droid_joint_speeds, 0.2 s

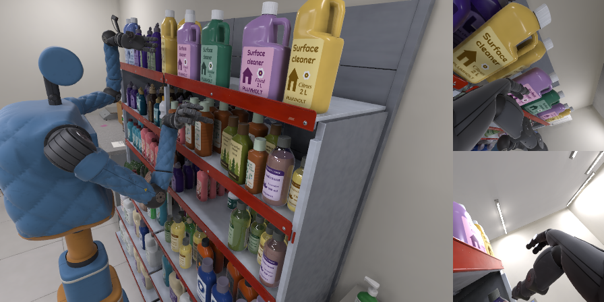R joints 41 4 -23 117 74 95 -98, 411 -348 1610, 50 -86 1, -73 -42 54, 80, tips 17 -2 124, 28 94 125, 6 95 125, -13 41 67. L joints 92 35 -16 104 92 -78 118, 379 137 1850, -9 -99 9, -97 11 23, 96, tips 17 13 122, 29 -106 124, 6 -107 125, -18 -107 121. Torso joints 676. Camera -11 -1023 1812, 57 73 -38, 80 -59 7

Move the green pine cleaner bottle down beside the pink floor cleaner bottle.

[-0.04, -0.28, 0.14, 0.36, 0.86, -0.11, 0.13, 0.17, 0.000, 0.000, 0.000, 0.000, 0.000, 0.000, 0.000, 0.000, 0.000, 0.000, 0.000, 0.000, 0.00, 0.00, 0.00, 0.00, 0.00, 0.00, 0.00, 0.00, 0.000, 0.000, 0.000, 0.000, 0.000, 0.000, 0.000, 0.000, 0.000, 0.000, 0.000, 0.000, 0.001]
